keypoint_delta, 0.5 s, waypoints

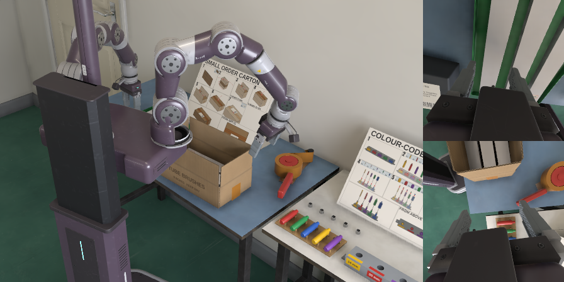R 175 982 1500, -27 93 23, 66 1 75, 94. L -345 1154 2081, -1 100 -1, 70 0 -72, 65. Base. Camera 2014, 0 54 84, 100 0 0

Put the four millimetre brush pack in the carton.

R500500500500500499500500499 L499573498501499501501499501 B500500500
